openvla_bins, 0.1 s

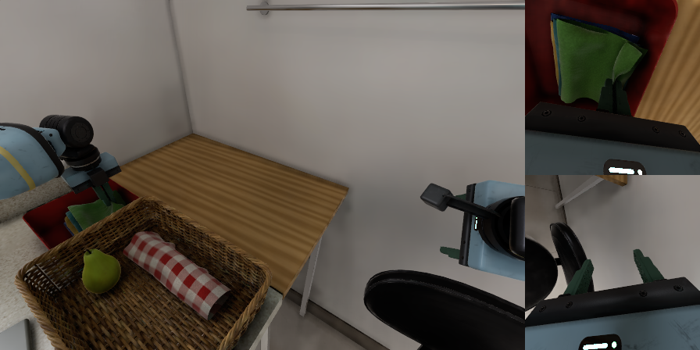R 319 87 390, 23 20 95, 23 -96 15, 70. L -422 68 641, 4 79 61, 61 -50 61, 4. Base. Head 10 35. Camera 1391, 0 -82 -57

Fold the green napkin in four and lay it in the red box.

128 128 128 128 128 128 161 128 128 128 128 128 128 45 128 128 128 128 128
